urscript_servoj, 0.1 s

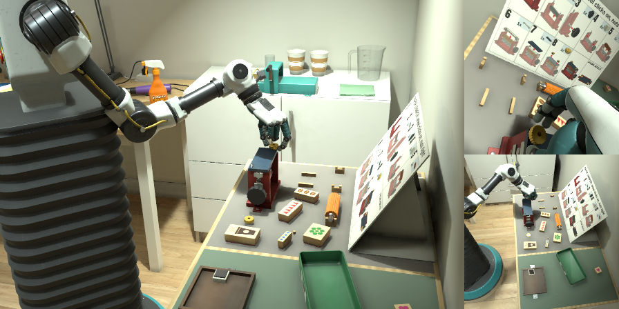R joints 27 -8 81 -38 -87 55, 546 -254 136, 0 1 -100, 53 -85 -1, 31, tips 15 24 124, 24 70 126, 6 70 125, -10 39 62, -21 40 56. Torso joints 424. Base. Camera -113 -1438 728, 37 83 -42, 90 -42 -4
servoj([0.4776, -0.1471, 1.4052, -0.6719, -1.5178, 0.9671])
rq_move(172)
set_thumb([0.015, 0.024, 0.124])
set_index([0.024, 0.070, 0.126])
set_middle([0.006, 0.070, 0.125])
set_ring([-0.010, 0.039, 0.062])
set_little([-0.021, 0.040, 0.056])
set_torso([0.424])
set_base([0.000, 0.000, 0.0000])

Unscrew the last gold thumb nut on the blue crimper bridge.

servoj([0.6358, -0.1664, 1.1139, -0.7908, -1.7354, 1.4913])
set_ring([-0.010, 0.039, 0.064])
set_little([-0.021, 0.040, 0.058])
set_base([0.000, 0.000, 0.0004])
